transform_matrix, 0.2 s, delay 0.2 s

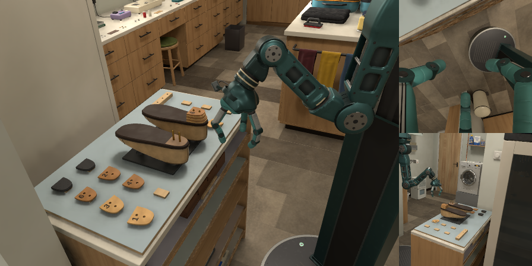R 324 -180 172, 1 1 -100, -93 36 -1, 72, tips 0 -44 152, 39 22 153, -38 22 153. Base. Camera 758 371 664, -41 -72 -57, -85 52 -5
matrix: -0.361 -0.933 0.009 0.324 -0.933 0.361 0.007 -0.180 -0.010 -0.006 -1.000 0.172; gripper: 0.072; thumb: 0.000 -0.044 0.152; index: 0.039 0.022 0.153; middle: -0.038 0.022 0.153
base: 0.000 0.000 0.000

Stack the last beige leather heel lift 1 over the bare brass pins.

matrix: -0.360 -0.933 0.002 0.329 -0.933 0.360 0.005 -0.178 -0.005 0.000 -1.000 0.170; gripper: 0.073; middle: -0.039 0.022 0.153
base: 0.102 0.009 0.193
